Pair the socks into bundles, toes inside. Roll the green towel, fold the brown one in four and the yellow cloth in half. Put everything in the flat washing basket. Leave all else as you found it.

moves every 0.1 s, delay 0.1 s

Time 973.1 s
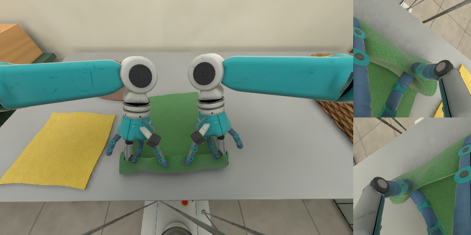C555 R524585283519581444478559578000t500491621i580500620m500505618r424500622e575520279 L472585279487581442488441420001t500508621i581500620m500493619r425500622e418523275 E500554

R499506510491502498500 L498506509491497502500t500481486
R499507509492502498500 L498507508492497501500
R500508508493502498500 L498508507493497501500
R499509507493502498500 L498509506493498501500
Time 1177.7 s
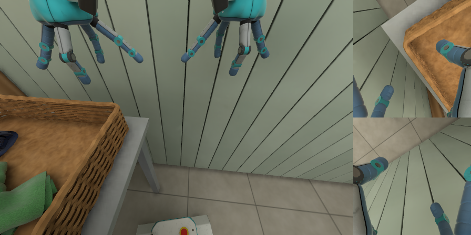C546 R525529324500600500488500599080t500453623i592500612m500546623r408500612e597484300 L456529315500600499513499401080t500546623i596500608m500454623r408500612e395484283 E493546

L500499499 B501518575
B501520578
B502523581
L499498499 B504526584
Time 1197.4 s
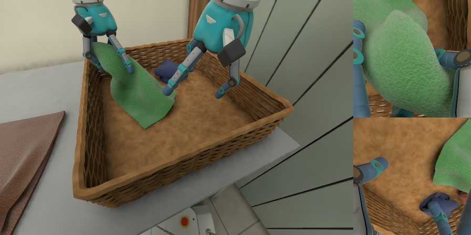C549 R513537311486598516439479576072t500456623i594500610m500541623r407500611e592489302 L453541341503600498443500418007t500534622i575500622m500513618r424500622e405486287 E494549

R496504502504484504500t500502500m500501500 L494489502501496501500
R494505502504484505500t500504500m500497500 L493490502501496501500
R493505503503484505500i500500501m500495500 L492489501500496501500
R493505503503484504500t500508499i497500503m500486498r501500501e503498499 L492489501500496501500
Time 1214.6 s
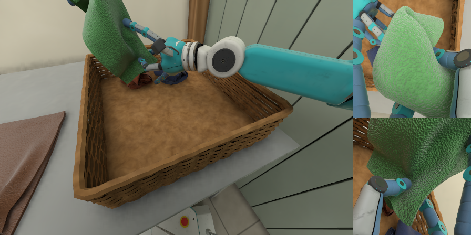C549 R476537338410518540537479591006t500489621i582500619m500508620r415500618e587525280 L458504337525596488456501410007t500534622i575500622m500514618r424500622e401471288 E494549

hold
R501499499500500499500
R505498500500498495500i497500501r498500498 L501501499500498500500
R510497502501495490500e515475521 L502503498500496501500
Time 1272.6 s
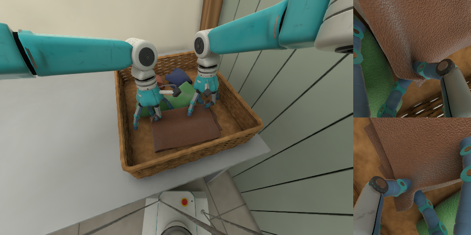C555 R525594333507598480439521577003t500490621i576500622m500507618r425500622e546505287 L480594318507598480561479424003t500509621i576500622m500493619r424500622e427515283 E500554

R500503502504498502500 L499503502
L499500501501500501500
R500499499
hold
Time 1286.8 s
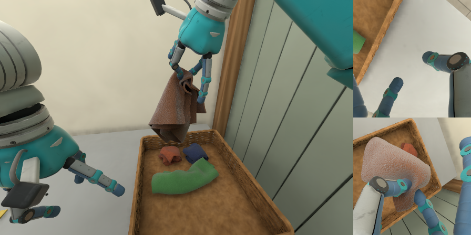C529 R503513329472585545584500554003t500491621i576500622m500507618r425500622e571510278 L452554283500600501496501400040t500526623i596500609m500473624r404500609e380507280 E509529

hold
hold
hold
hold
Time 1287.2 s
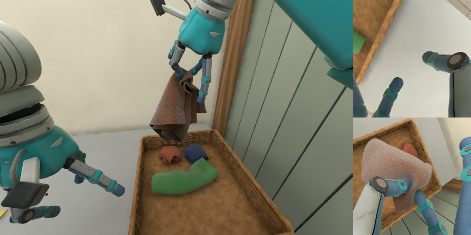C529 R503513329472585545584500554003t500491621i576500622m500507618r425500622e571510278 L452554283500600501496501400040t500526623i596500609m500473624r404500609e380507280 E509529

hold
hold
hold
hold
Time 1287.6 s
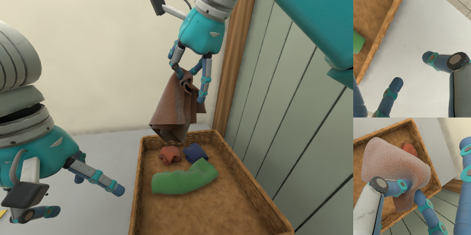C529 R503513329472585545584500554003t500491621i576500622m500507618r425500622e571510278 L452554283500600501496501400040t500526623i596500609m500473624r404500609e380507280 E509529

hold
hold
hold
hold
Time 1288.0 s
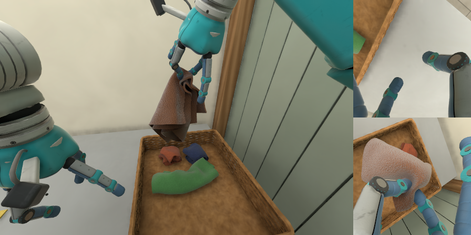C529 R503513329472585545584500554003t500491621i576500622m500507618r425500622e571510278 L452554283500600501496501400040t500526623i596500609m500473624r404500609e380507280 E509529

hold
hold
hold
hold
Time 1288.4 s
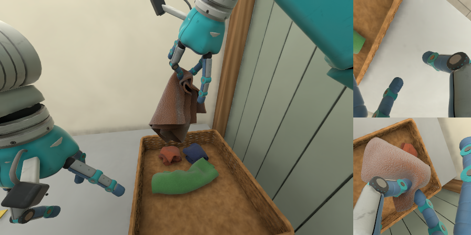C529 R503513329472585545584500554003t500491621i576500622m500507618r425500622e571510278 L452554283500600501496501400040t500526623i596500609m500473624r404500609e380507280 E509529

hold
hold
hold
hold
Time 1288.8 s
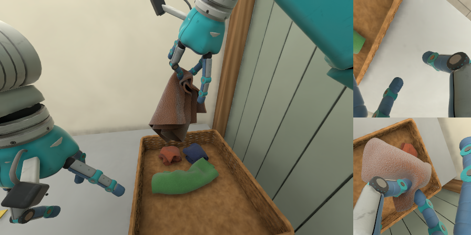C529 R503513329472585545584500554003t500491621i576500622m500507618r425500622e571510278 L452554283500600501496501400040t500526623i596500609m500473624r404500609e380507280 E509529

hold
hold
hold
hold
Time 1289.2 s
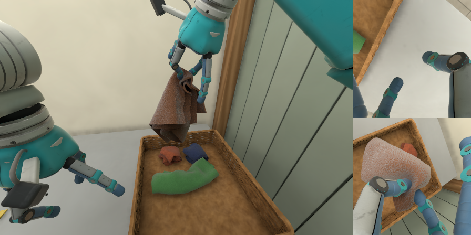C529 R503513329472585545584500554003t500491621i576500622m500507618r425500622e571510278 L452554283500600501496501400040t500526623i596500609m500473624r404500609e380507280 E509529

hold
hold
hold
hold
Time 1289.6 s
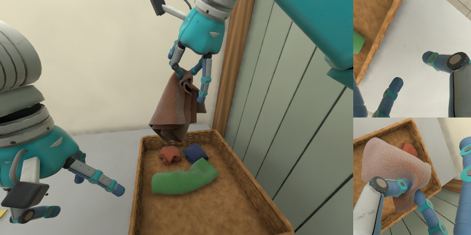C529 R503513329472585545584500554003t500491621i576500622m500507618r425500622e571510278 L452554283500600501496501400040t500526623i596500609m500473624r404500609e380507280 E509529

L500501502500497494500
L500502506501494487500
L499503507502492484500
L499503507503492484500
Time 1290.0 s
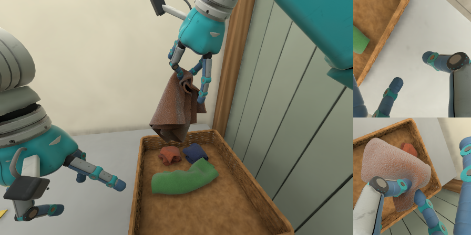C529 R503513329471585545584500554003t500491621i576500622m500507618r425500622e571510278 L452555285509600501500501400040t500526623i596500609m500473624r404500609e375507276 E509529

L501503508503493485500
L501503509503493485500
L501503508502492485500
L502503508502492484500
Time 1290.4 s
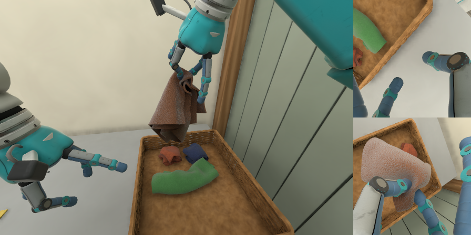C529 R503513329471585545584500554003t500491621i576500622m500507618r425500622e571510278 L453557289531595507512503401040t500526623i596500609m500473624r404500609e366505265 E509529

L503504508503492484500
L503504508503493485500
L503504508503493485500
L503504509502492484500
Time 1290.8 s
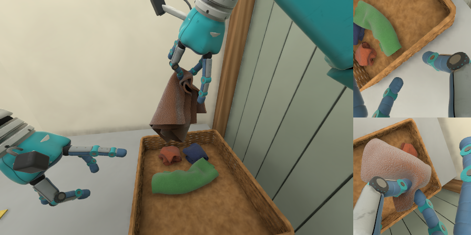C529 R503513329471585545584500554003t500491621i576500622m500507618r425500622e571510278 L455559293553583516525502403040t500526623i596500609m500473624r404500609e361506253 E509529

L504503508502492484500
L504504508503492485500
L504504509503493485500
L505504509502493485500
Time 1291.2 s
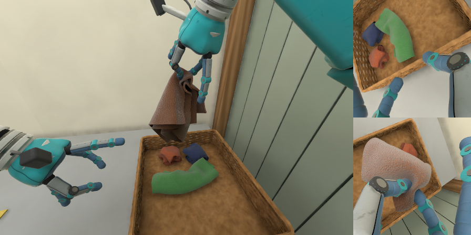C529 R503513329472585545584500554003t500491621i576500622m500507618r425500622e571510278 L457560298568568526537498407040t500526623i596500609m500473624r404500609e360510246 E509529

L506504508502492484500
L506504508503492484500
L505504509503493485500
L506504509502493486500
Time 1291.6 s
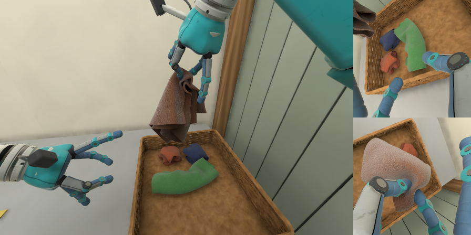C529 R503513329472585545584500554003t500491621i576500622m500507618r425500622e571510278 L459562302578552535545492411040t500526623i596500609m500473624r404500609e361514242 E509529

L508504510502493486500
L508504510502493486500
L506504511503492487500
L507504511503493486500
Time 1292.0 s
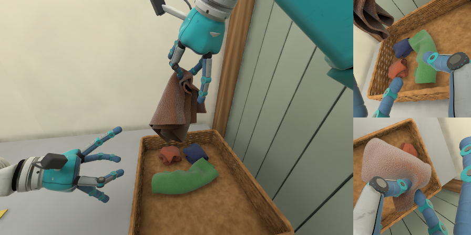C529 R503513329472585545584500554003t500491621i576500622m500507618r425500622e571510278 L462564307583534545552484416040t500526623i596500609m500473624r404500609e363512250 E509529

L510504509502493485500
L511503510502493486500
L511504511502493486500
L511504511502493486500
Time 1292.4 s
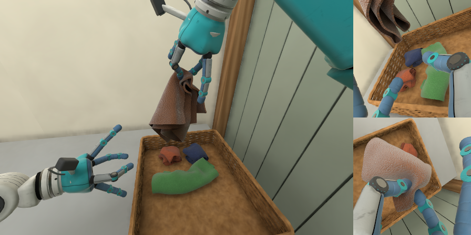C529 R503513329472585545584500554003t500491621i576500622m500507618r425500622e571510278 L467566313582512556557474422040t500526623i596500609m500473624r404500609e370520256 E509529

L512504511502493486500
L512504511502493486500
L513504511502493486500
L513505511502493486500
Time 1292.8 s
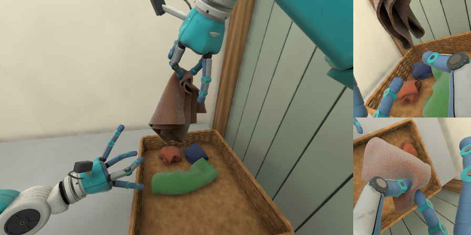C529 R503513329472585545584500554003t500491621i576500622m500507618r425500622e571510278 L471568318576493564558464427040t500526623i596500609m500473624r404500609e380530257 E509529

L513504512502493486500
L513504511502493487500
L508502507502495492500
hold
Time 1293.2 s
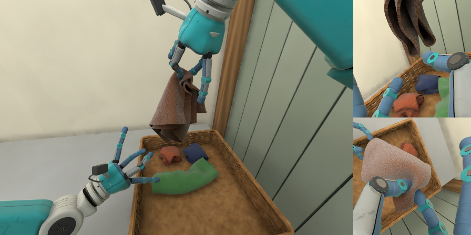C529 R503513329472585545584500554003t500491621i576500622m500507618r425500622e571510278 L477570323567477571557455431040t500526623i596500609m500473624r404500609e392538257 E509529

L499498500500500500500
hold
hold
hold
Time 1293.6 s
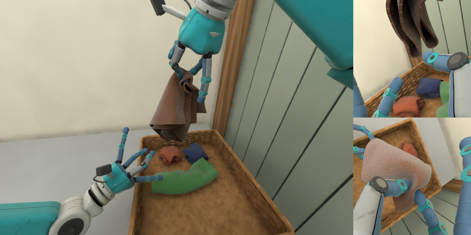C529 R503513329472585545584500554003t500491621i576500622m500507618r425500622e571510278 L477570324566476571557454432040t500526623i596500609m500473624r404500609e392538257 E509529

L500499499
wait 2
L506501503t500499500m500501500
L512502507m500502499
L515502509t500495498i499500501m500507497r501500501
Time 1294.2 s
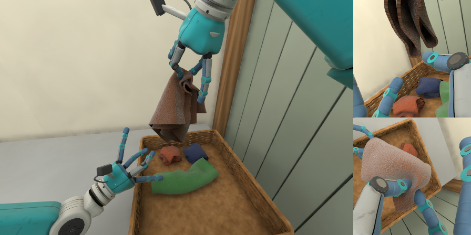C529 R503513329472585545584500554003t500491621i576500622m500507618r425500622e571510278 L477570324566476571557455432040t500526623i596500609m500474624r404500609e393538258 E509529

L513502509t500497500i501500500m500503500r500500499
L511501508t500496499i500500501m500505499r501500500
L510500507t500499501i501500500m500500501r499500499
L509499506t500498499i499500500m500503499r498500498
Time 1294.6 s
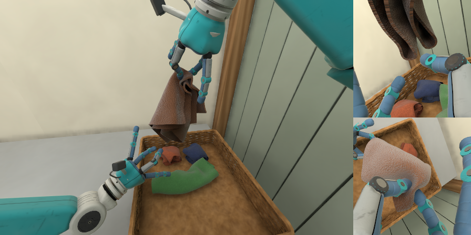C529 R503513329472585545584500554003t500491621i576500622m500507618r425500622e571510278 L483571328566476571557454432031t500522623i596500608m500478622r406500610e399540261 E509529

L508498506t500494498i497500502m500508497r500500499
L507498506t500499500i500500499m500501500r498500498
L505497506t500497499i501500499m500504499r499500499
L504495505t500503501i505500496m500496502r496500496
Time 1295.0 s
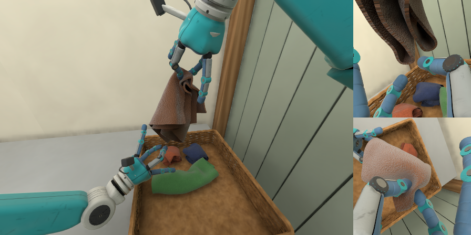C529 R503513329472585545584500554003t500491621i576500622m500507618r425500622e571510278 L487571331566476571557455432022t500518622i592500612m500483621r408500612e403540263 E509529

L504494504t500502501m500498501
L504494503i503500497m500497502r497500497
L504494503i502500498r497500497
L503494503i502500498
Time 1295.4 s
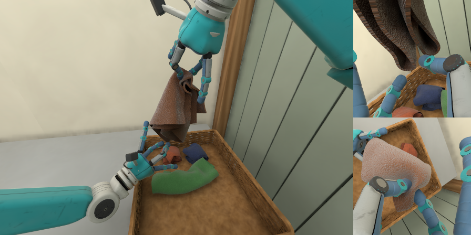C529 R503513329472585545584500554003t500491621i576500622m500507618r425500622e571510278 L488570334566476571557454432027t500521623i595500610m500480622r408500612e404540264 E509529

L502494503i502500498
L502494503
L501495502i503500497
L501495502
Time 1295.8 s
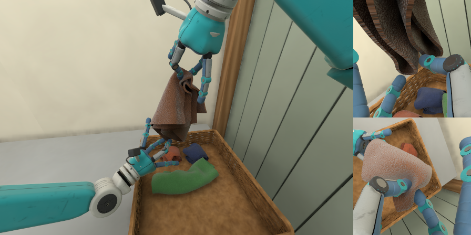C529 R503513329472585545584500554003t500491621i576500622m500507618r425500622e571510278 L490567336566476571557454432028t500521623i593500611m500479623r408500613e404539265 E509529

L501495502i503500497
hold
hold
L500498499
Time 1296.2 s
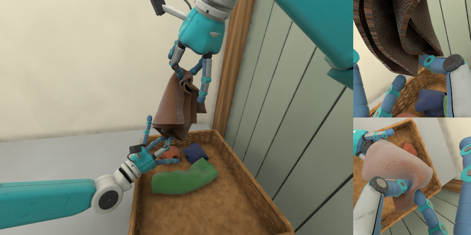C529 R503513329472585545584500554003t500491621i576500622m500507618r425500622e571510278 L490566336566476571557454432028t500521623i593500611m500479623r408500613e404539265 E509529

hold
hold
hold
hold
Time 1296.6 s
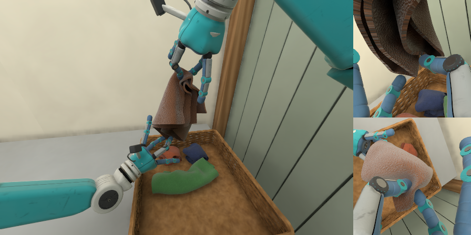C529 R503513329472585545584500554003t500491621i576500622m500507618r425500622e571510278 L490566336566476571557454432028t500521623i593500612m500479623r408500613e404539265 E509529

hold
hold
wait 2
L499499499m500502499r495500496
Lt500494498i503500498m500510496r496500497
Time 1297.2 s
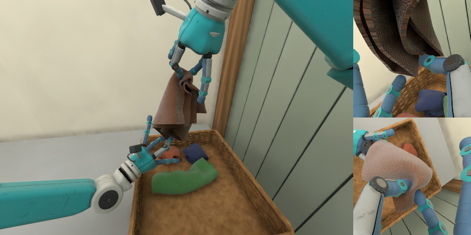C529 R503513329472585545584500554003t500491621i576500622m500507618r425500622e571510278 L490566336566476571557454432028t500521623i593500612m500480623r408500612e404539265 E509529

L499499500t500487494i501500500m500520490r499500499
Lt500480489i498500502m500528482r503500503
L500498501t500484491i494500505m500522486r505500504
L499497501t500491495i494500505m500513493r505500504
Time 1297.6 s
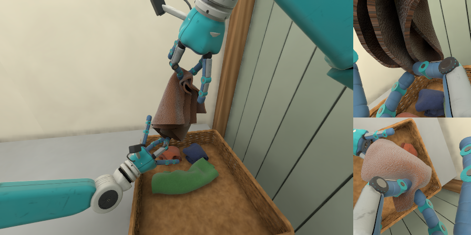C529 R503513329472585545584500554003t500491621i576500622m500507618r425500622e571510278 L490566337566476571557454432002t500510618i592500612m500495616r407500612e404539266 E509529

L499495502t500493497i494500504m500510495r506500504e499497504
L500494502t500494497i496500503m500508496e498496504
L500493503t500495498i497500502m500505498r502500501
L500493503t500496499i496500502m500502500
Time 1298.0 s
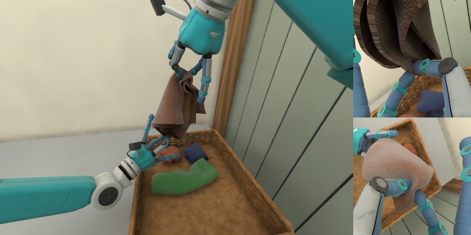C529 R503513329472585545584500554003t500491621i576500622m500507618r425500622e571510278 L490565338566476571557454432002t500511620i586500617m500495617r417500619e403538267 E509529

L500494501t500498500i498500501m500499502
Lt500500501m500498503r496500497
Li499500500m500497503r494500496
Lt500501501i501500499m500497502r492500495
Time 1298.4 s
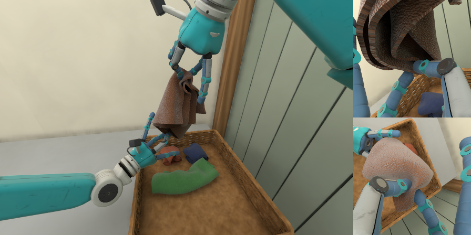C529 R503513329472585545584500554003t500491621i576500622m500507618r425500622e571510278 L490564338566476571557454432005t500511621i583500618m500493621r418500620e403538267 E509529

Li503500498r491500494
Lt500501501i506500496m500498501r492500494
Li506500496m500498501r494500496
L499499499i506500496r496500497
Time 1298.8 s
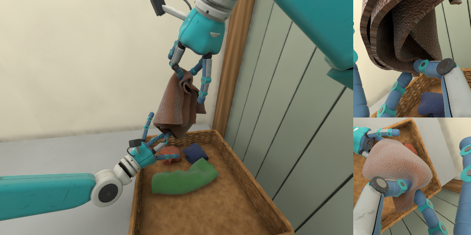C529 R503513329472585545584500554003t500491621i576500622m500507618r425500622e571510278 L490564338566476571557454432008t500512622i586500616m500491622r410500614e403538267 E509529

Li505500497r496500497
Li504500497
Lr498500498
Li502500498m500499501
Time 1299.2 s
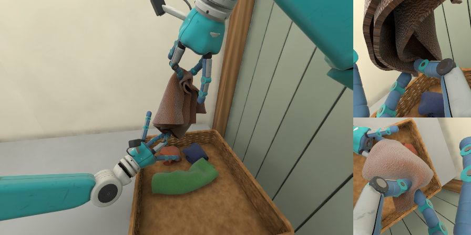C529 R503513329472585545584500554003t500491621i576500622m500507618r425500622e571510278 L490564338566476571557454432010t500512622i592500612m500490622r407500611e403538267 E509529

Lt500501501
hold
hold
Lt500499500m500501500r497500497
Li504500496
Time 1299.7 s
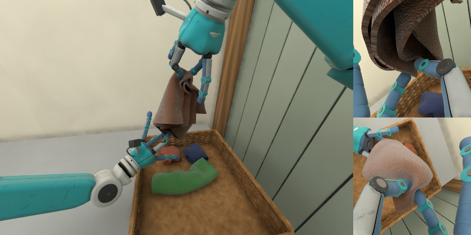C529 R503513329472585545584500554003t500491621i576500622m500507618r425500622e571510278 L490564338566476571557454432012t500513623i591500613m500489623r408500612e403538267 E509529

hold
hold
hold
hold
hold
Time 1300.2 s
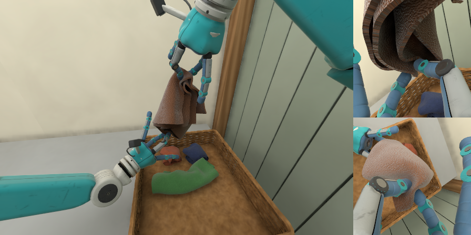C529 R503513329472585545584500554003t500491621i576500622m500507618r425500622e571510278 L490564338566476571557454432010t500512623i592500612m500489623r409500613e403538267 E509529

hold
hold
hold
L499499499i503500497
L498500500t500501500i506500495m500499500
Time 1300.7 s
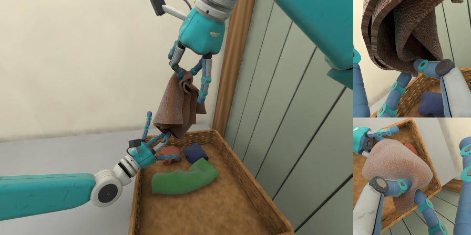C529 R503513329472585545584500554003t500491621i576500622m500507618r425500622e571510278 L490564338566476571557454432010t500512623i592500612m500489623r409500613e403538267 E509529

Lt500505500m500494500
L499500501t500503500m500495500
L499500501t500507500i502500498m500491500
L499499501
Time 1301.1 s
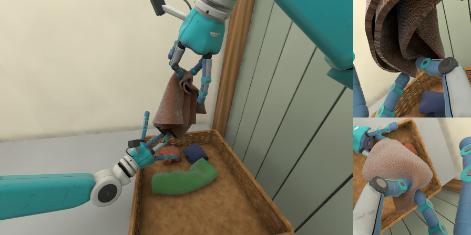C529 R503513329472585545584500554003t500491621i576500622m500507618r425500622e571510278 L489564339566476571557454432019t500517623i597500608m500484623r409500613e403537268 E509529

L500498501
L501498502
L502498502
L502498503
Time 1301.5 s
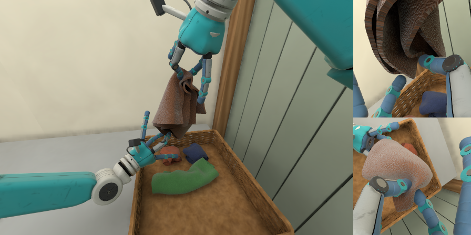C529 R503513329472585545584500554003t500491621i576500622m500507618r425500622e571510278 L489564340566476571557454432028t500520623i597500608m500480623r409500613e403537268 E509529

L503497503
L504497503
hold
hold
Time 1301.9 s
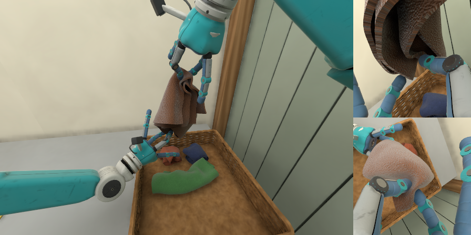C529 R503513329472585545584500554003t500491621i576500622m500507618r425500622e571510278 L490564342566476571557455431028t500521623i597500608m500479623r409500613e405537269 E509529

hold
hold
hold
hold
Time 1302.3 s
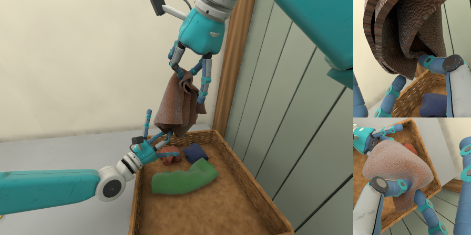C529 R503513329472585545584500554003t500491621i576500622m500507618r425500622e571510278 L490564342566476571557454432028t500521623i597500608m500479623r409500613e405537269 E509529

hold
hold
hold
hold
hold
